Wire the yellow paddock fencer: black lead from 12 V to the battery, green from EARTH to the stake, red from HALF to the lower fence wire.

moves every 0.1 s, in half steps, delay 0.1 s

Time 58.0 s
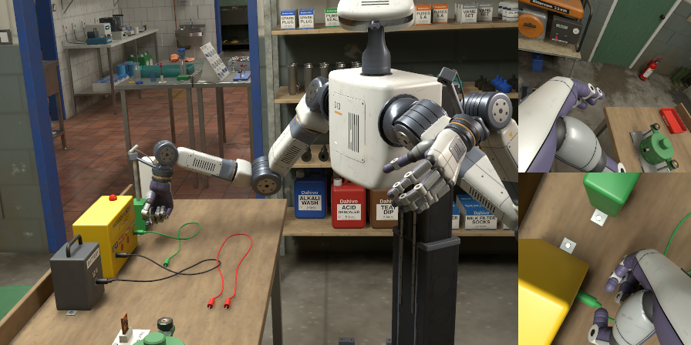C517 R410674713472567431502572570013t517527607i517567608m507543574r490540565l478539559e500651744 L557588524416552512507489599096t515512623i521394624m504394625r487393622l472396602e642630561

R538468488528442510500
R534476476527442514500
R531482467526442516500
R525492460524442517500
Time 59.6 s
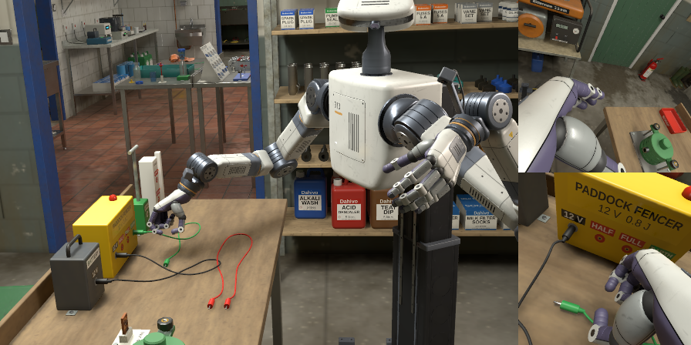C517 R428678690500593463400503508013t517527607i517567608m507543574r490540566l478540559e511644765 L557588524416552512507489599096t515512623i521394624m504394625r487393622l472396602e642630561

R501516498499496502500
hold
hold
hold
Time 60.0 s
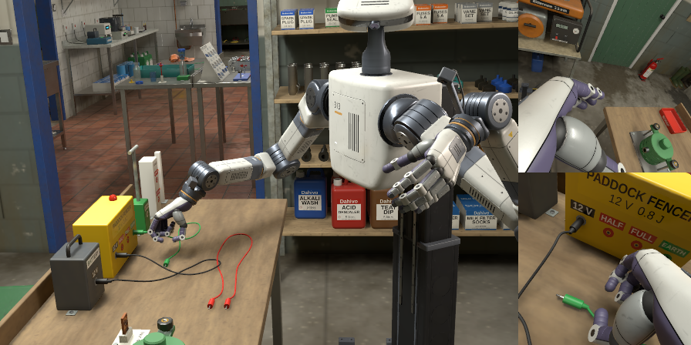C517 R428683689499593463400500503013t517527607i517567608m507543574r490540566l478540559e513645765 L557588524416552512507489599096t515512623i521394624m504394625r487393622l472396602e642630561

R497506484
R496516469
R496528454
R496536454500502500500
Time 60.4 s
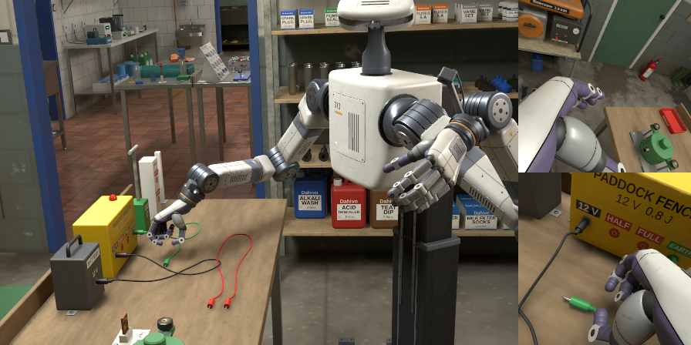C517 R428685685499593462400500503013t517527607i517567608m507543574r490540566l478540559e512647763 L557588524416552512507489599096t515512623i521394624m504394625r487393622l472396602e642630561

R498540465
R501542481
R500534494
R500526500
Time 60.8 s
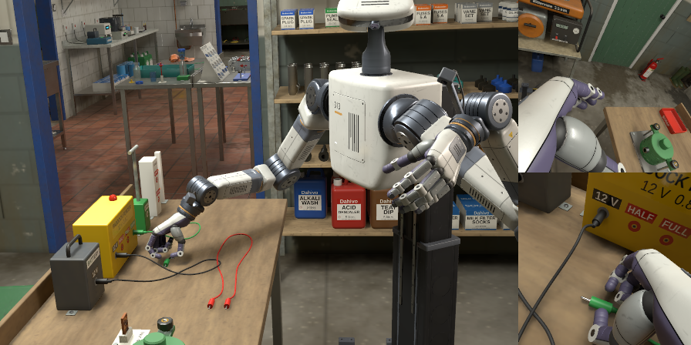C517 R427691679499593462400500504013t517527607i517567608m507543574r490540566l478540559e512652756 L557588524416552512507489599096t515512623i521394624m504394625r487393622l472396602e642630561

R500514500
hold
hold
hold
R500502500t500505500i501495500
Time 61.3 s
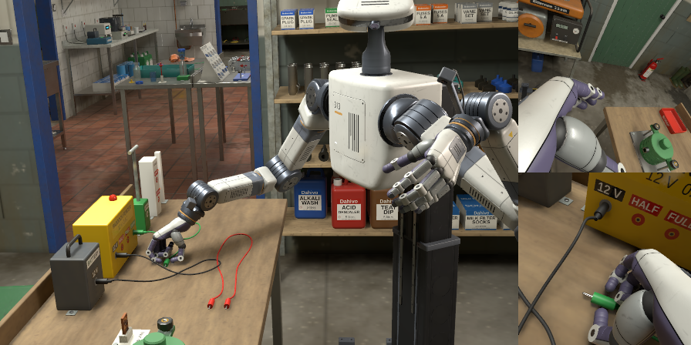C517 R427695679499593462400500504013t517527607i517567608m507543574r490540566l478540559e513653755 L557588524416552512507489599096t515512623i521394624m504394625r487393622l472396602e642630561

R501506498
Ri500495500
R500504500i500495500
R499502502t500501500i500495500
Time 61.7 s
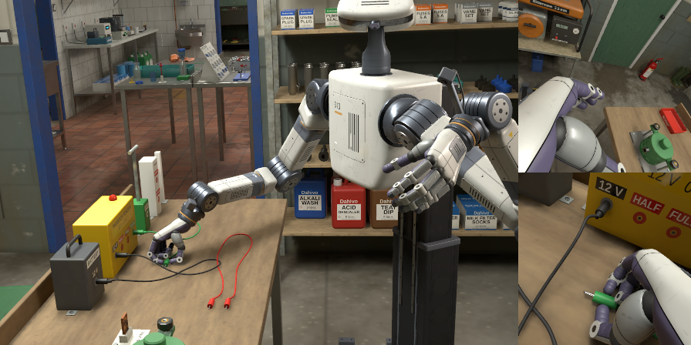C517 R427695679499593462400500504005t517532607i518561608m507543574r490540566l478540559e513653754 L557588524416552512507489599096t515512623i521394624m504394625r487393622l472396602e642630561

Rt500502500i501495500
R501500503t500499499i500499499
R501500503t501511494i502489493m500500499r500500499l501500499
Rt503522486i505480485m500500497r500500497l501500497
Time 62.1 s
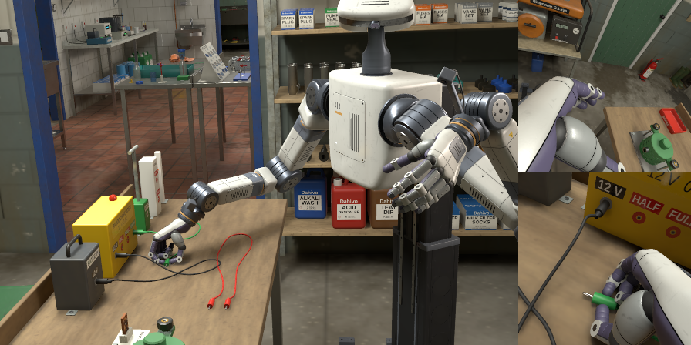C517 R427695679499593462400500504004t517532607i518558608m507543574r490540566l478540559e513653754 L557588524416552512507489599096t515512623i521394624m504394625r487393622l472396602e642630561

Rt504529479i506475479
Rt504527481m500500497r500500497
Rt504528480i506474479m500500497r500500497l500500498
Rm500500497l500500498
